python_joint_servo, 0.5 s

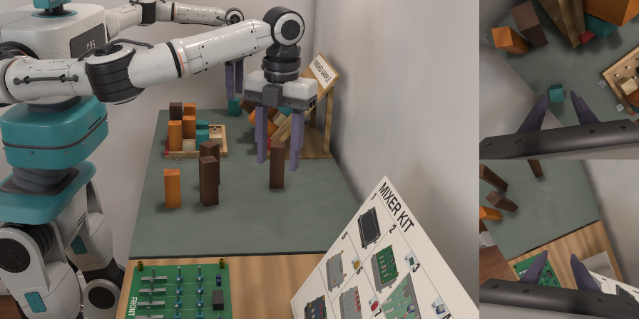R joints 100 24 -85 50 -89 103 -42, 607 -234 229, 0 0 -100, 93 -36 0, 58. L joints 102 83 -108 72 -86 84 -30, 395 624 86, 1 -1 -100, -32 -95 0, 58. Torso joints 394. Camera 663 -1207 675, -12 90 -42, 99 14 1
right.servo_j([1.747, 0.418, -1.484, 0.879, -1.546, 1.794, -0.727])
right.gripper.move(0.058)
left.servo_j([1.784, 1.455, -1.893, 1.264, -1.507, 1.468, -0.522])
left.gripper.move(0.058)
torso.move(0.394)

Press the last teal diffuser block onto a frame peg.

right.servo_j([1.747, 0.417, -1.484, 0.878, -1.546, 1.795, -0.727])
left.servo_j([1.775, 1.446, -1.896, 1.239, -1.507, 1.453, -0.551])
